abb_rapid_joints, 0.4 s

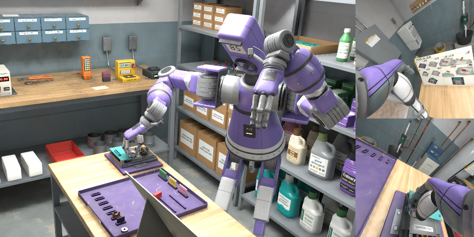R joints 124 129 -122 144 28 -68 81, 246 -462 74, 1 -1 -100, 62 -78 1, 14, tips 15 31 124, 25 61 126, 5 59 125, -10 43 55. L joints 126 25 -47 84 59 -114 43, 569 123 454, 0 0 -100, -100 0 0, 96, tips 15 12 123, 21 -106 124, 4 -106 125, -13 -107 122. Torso joints 412. Base. Camera 1639 302 834, -87 -35 -35, -39 92 4
T_ROB_R: MoveAbsJ [124.5,129.3,-121.9,143.7,27.6,-68.3,81.1], vmax, fine, tool0;
T_ROB_R: g_MoveTo 13.6;
T_ROB_R: Set_thumb [15.2,31.4,124.0];
T_ROB_R: Set_index [24.8,61.0,126.2];
T_ROB_R: Set_middle [5.3,58.9,125.5];
T_ROB_R: Set_ring [-10.0,43.4,55.3];
T_ROB_L: MoveAbsJ [126.3,24.9,-47.4,84.4,59.1,-113.6,43.1], vmax, fine, tool0;
T_ROB_L: g_MoveTo 96.0;
T_ROB_L: Set_thumb [15.1,12.0,123.1];
T_ROB_L: Set_index [21.1,-105.7,124.2];
T_ROB_L: Set_middle [4.0,-106.2,125.3];
T_ROB_L: Set_ring [-12.5,-106.9,121.5];
Set_torso [412.5];
Set_base [0.0,0.0,0.0];

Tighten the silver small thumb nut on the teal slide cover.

T_ROB_R: MoveAbsJ [120.1,130.9,-118.9,142.4,30.5,-58.5,71.8], vmax, fine, tool0;
T_ROB_R: g_MoveTo 18.8;
T_ROB_R: Set_thumb [15.0,28.4,124.1];
T_ROB_R: Set_index [24.9,64.1,126.5];
T_ROB_R: Set_middle [5.2,61.9,125.7];
T_ROB_R: Set_ring [-10.0,43.0,55.7];
T_ROB_L: MoveAbsJ [126.3,25.0,-47.4,84.4,59.2,-113.7,43.1], vmax, fine, tool0;
Set_base [-0.1,-0.1,0.0];
